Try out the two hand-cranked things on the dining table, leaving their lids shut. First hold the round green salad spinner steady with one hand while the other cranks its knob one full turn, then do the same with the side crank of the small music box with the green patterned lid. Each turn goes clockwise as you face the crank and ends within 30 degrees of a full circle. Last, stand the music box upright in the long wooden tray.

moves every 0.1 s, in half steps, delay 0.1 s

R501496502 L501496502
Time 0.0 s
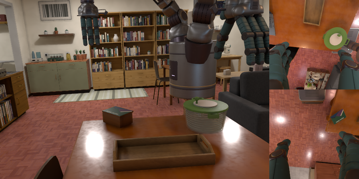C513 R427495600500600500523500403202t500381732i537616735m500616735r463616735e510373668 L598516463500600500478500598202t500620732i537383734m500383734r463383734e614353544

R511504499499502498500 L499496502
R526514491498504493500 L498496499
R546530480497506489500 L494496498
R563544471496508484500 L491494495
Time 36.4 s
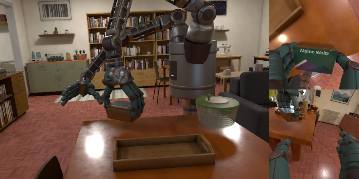C513 R408587580512526404404480482202t500381732i537617734m500617735r463617734e474490700 L482584507511599495411512544145t500591732i537420735m500418735r463416735e511405564

L547476420500480500500
L542478429498482499500
L535480444498486499500t500475501i500511500m500511500r500511500
L524482461498490499500
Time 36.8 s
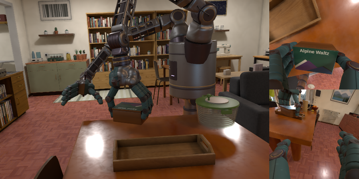C513 R408587580512526404404480482202t500381732i537617734m500617735r463617734e474490700 L490581492511599496406512532145t500591732i537420735m500418735r463416735e515405555

L516484475498494499500
L509488490
hold
L501490502500500500500
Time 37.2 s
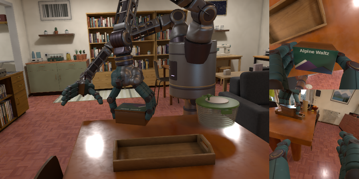C513 R408587580512526404404480482202t500381732i537617734m500617735r463617734e474490700 L493581488511599496405512529145t500591732i537419735m500417735r463416735e516406553

hold
hold
hold
hold
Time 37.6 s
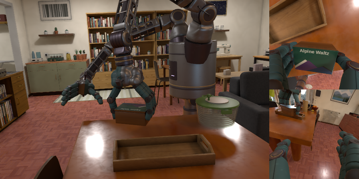C513 R408587580512526404404480482202t500381732i537617734m500617735r463617734e474490700 L493581488512599496405512529145t500591732i537419735m500418735r463416735e516406553

L501488504
L500488506
hold
hold
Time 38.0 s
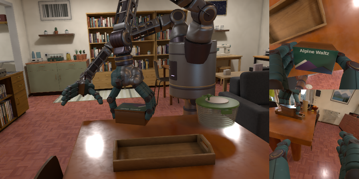C513 R408587580512526404404480482202t500381732i537617734m500617735r463617734e474490700 L492581489512599496405512529145t500591732i537419735m500418735r463416735e516405553

hold
L509490490502496501500
L516490474502492501500
L530490448500488500500
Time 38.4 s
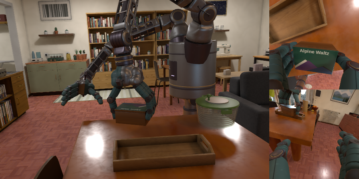C513 R408587580512526404404480482202t500381732i537617734m500617735r463617734e474490700 L494581486512599497404512527145t500591732i537419735m500418735r463416735e516406551

L539490432500484500500
L549492419500480500500
L551492413499478502500
L554490410499476502500
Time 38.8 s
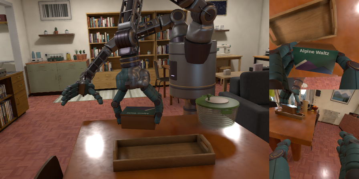C513 R408587580512526404404480482202t500381732i537617734m500617735r463617734e474490700 L502581470513599499402513514145t500591732i537419735m500418735r463416735e520411541

L554490410499476502500
L553490413499478502500
L549492421498480501500
L541498433498484501500
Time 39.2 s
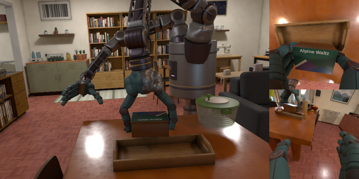C513 R408587580512526404404480482202t500381732i537617734m500617735r463617734e474490700 L513581452512599502401513497145t500591732i537419735m500418735r463416735e526418529

L532502447498488501500
L520506468498492501500
L510506488
L502502501
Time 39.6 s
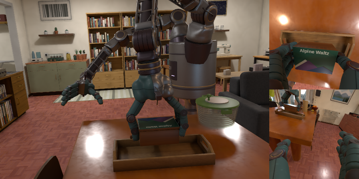C513 R408587580512526404404480482202t500381732i537617734m500617735r463617734e474491700 L518585444512599503401512490145t500591732i537419735m500418735r463416735e528424523

L501494502
hold
hold
L501502502
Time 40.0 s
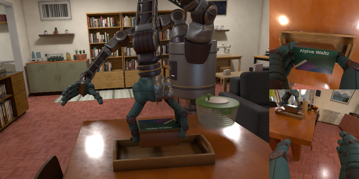C513 R408587580512526404404480482202t500381732i537617734m500617735r463617734e474491700 L518585444512599501401512490145t500591732i537419735m500417735r463416735e528424524

L500518500
L500532500
L500536500
L501528502
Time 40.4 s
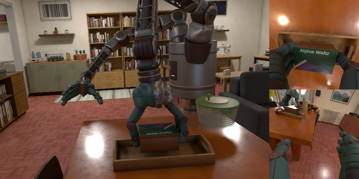C513 R408587580512526404404480482202t500381732i537617734m500617735r463617734e474491700 L517593443512599502401513490145t500591732i537419735m500418735r463416735e528430522

L502514501
R503494503 L501498502
hold
L501488504
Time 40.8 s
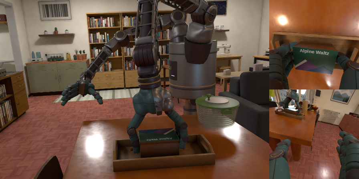C513 R408587580512526404404480482202t500381732i537617734m500617735r463617734e474490700 L518596443512599502401512490145t500591732i537419735m500418735r463416735e527433521

hold
hold
hold
L501490502
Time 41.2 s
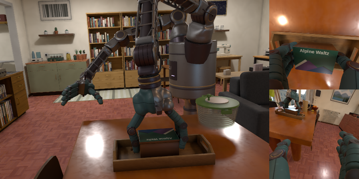C513 R408587580512526404404480482202t500381732i537617734m500617735r463617734e474491700 L518596443512599501401512490145t500591732i537419735m500418735r463416735e527432521

L501494502
L501498502
L501500502
L501498502
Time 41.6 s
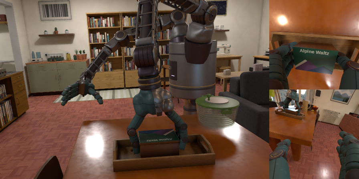C513 R408587580512526404404480482202t500381732i537617734m500617735r463617734e474491700 L518598443512599501401512490145t500591732i537419735m500418735r463416735e527434521

L501498502
L501498502
L501500502
L501490502
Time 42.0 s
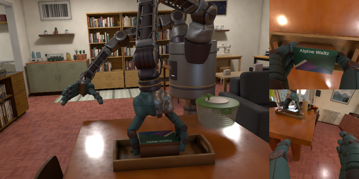C513 R408587580512526404404480482202t500381732i537617734m500617735r463617734e474491700 L518599443512599501401512490145t500591732i537419735m500417734r463415734e528435520

hold
L501490502
hold
hold
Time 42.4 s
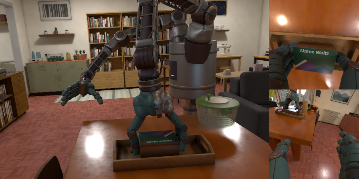C513 R408587580512526404404480482202t500381732i537617734m500617735r463617734e474491700 L518599443512599501401512490145t500591732i537419735m500417735r463415734e528434521

hold
L501494502t500487501i500506500m500506500r500507500
Lt500499500i500501500m500501500r500501500
Lt500501500i500499500m500499500r500499500
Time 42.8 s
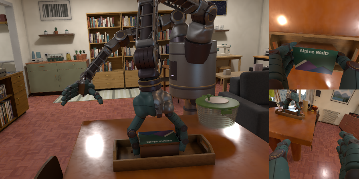C513 R408587580512526404404480482202t500381732i537617734m500617735r463617734e474491700 L518599443512599501401512490146t500591732i537418734m500417734r463415734e528434520

Lt500502500i500499500m500499500r500498500
Lt500502500i500498500m500498500r500498500
Lt500502500i500497500m500497500r500497500
Lt500506500i500489500m500491500r500493500
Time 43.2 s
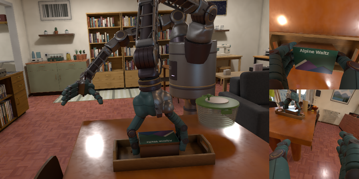C513 R408587580512526404404480482202t500381732i537617734m500617735r463617734e474491700 L517598443512599502401512490151t500594732i537416734m500414734r463413734e528435520

Lt500509500i500485500m500487500r500488500
Lt500509500i500486500m500488500
hold
Lt500502500i500497500
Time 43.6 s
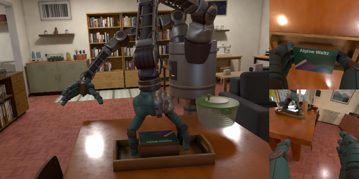C513 R408587580512526404404480482202t500381732i537617734m500617735r463617734e474491700 L518599443512599502401512490173t500603732i537401735m500401735r463401734e528435520

Lr500499500
hold
hold
hold
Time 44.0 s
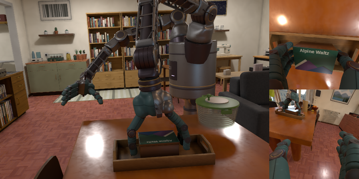C513 R408587580512526404404480482202t500381732i537617734m500617735r463617734e474491700 L518599443512599502401512490174t500603732i537400735m500401735r463401734e528435520

Lt500499500
L501496502
hold
L501492502
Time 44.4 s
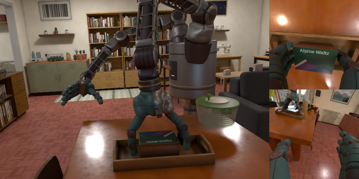C513 R408587580512526404404480482202t500381732i537617734m500617735r463617734e474491700 L518599443512599502401512490173t500602732i537400735m500401735r463401734e528435520

L501482502
L501466502
L501448502
L501430502
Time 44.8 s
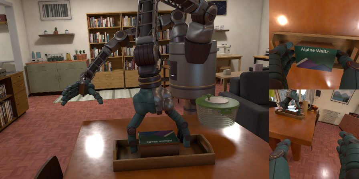C513 R408587580512526404404480482202t500381732i537617734m500617735r463617734e474491700 L517593443512599501401512490173t500602732i537400735m500401735r463401734e528430522

L503414503
L504406501
L502408501
L501424502
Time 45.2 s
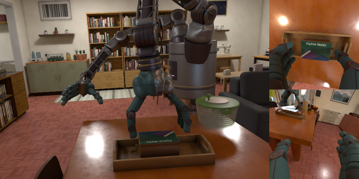C513 R408587580512526404404480482202t500381732i537617734m500617735r463617734e474491700 L518576443511599501401511490173t500602732i537400735m500401735r463401734e530416525

L501446502
L502470501
L502486501
L501494502
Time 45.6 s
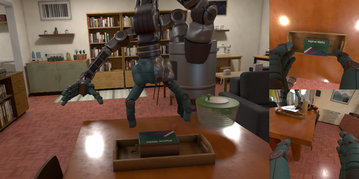C513 R408587580512526404404480482202t500381732i537617734m500617735r463617734e474491700 L518569443512599501401512490173t500602732i537400735m500401735r463401734e531412527

hold
hold
hold
hold
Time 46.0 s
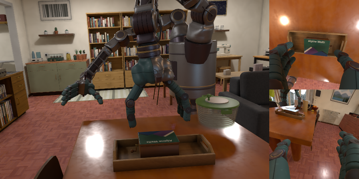C513 R408587580512526404404480482202t500381732i537617734m500617735r463617734e474491700 L518569443512599502401512490173t500602732i537400735m500401735r463401734e530413527

hold
hold
hold
hold
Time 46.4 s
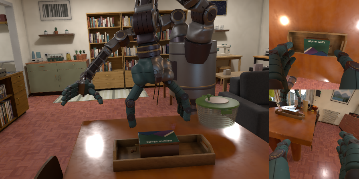C513 R408587580512526404404480482202t500381732i537617734m500617735r463617734e474491700 L518569443512599502401512490173t500602732i537400735m500401735r463401734e530413527

hold
hold
hold
hold
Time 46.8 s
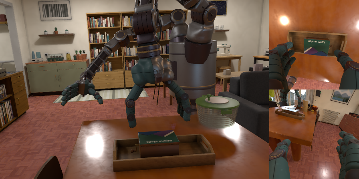C513 R408587580512526404404480482202t500381732i537617734m500617735r463617734e474491700 L518569443512599502401512490173t500602732i537400735m500401735r463401734e530413527

hold
hold
hold
hold
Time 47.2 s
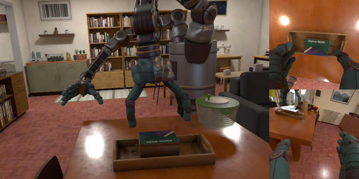C513 R408587580512526404404480482202t500381732i537617734m500617735r463617734e474491700 L518569443512599502401512490173t500602732i537400735m500401735r463401734e530413527

done
